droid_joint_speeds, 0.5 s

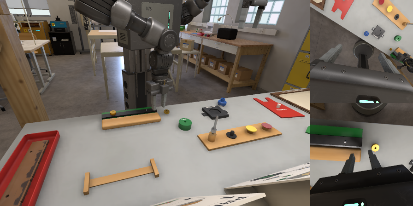R joints 96 29 -118 117 -65 -6 -3, 442 -211 56, 0 0 -100, 4 100 0, 40. L joints 131 17 -114 86 -84 39 152, 546 185 385, 0 0 -100, 0 -100 0, 110. Torso joints 798. Camera 930 -590 414, -70 52 -49, 58 81 3

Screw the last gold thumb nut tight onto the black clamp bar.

[0.00, -0.23, -0.02, -0.09, 0.05, 0.02, -1.37, 0.63, 0.00, 0.00, 0.00, 0.00, 0.00, 0.00, 0.00, 0.00, 0.000]
